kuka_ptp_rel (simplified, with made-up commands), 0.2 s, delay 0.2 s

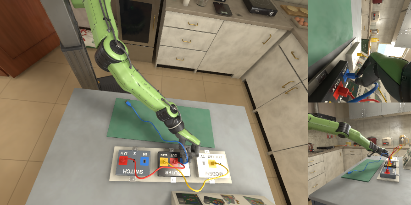R joints -28 75 50 -21 43, 245 -880 938, -30 -78 -55, 92 -38 3, 0, tips 15 36 125, 16 56 127, 6 44 74, -10 40 66. Torso joints 743. Base. Camera 13 -884 1538, 28 43 -86, 92 -36 12

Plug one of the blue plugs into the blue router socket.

PTP_REL {A1 2.40, A2 -1.20, A3 -1.45, A4 0.81, A5 -2.60}
GRIP(0.3)
SET_thumb({thumb_x 0.6, thumb_y 5.0, thumb_z -2.7})
SET_index({index_x 1.9, index_y -9.7, index_z -2.9})
SET_middle({middle_x -0.4, middle_y -0.2, middle_z -1.1})
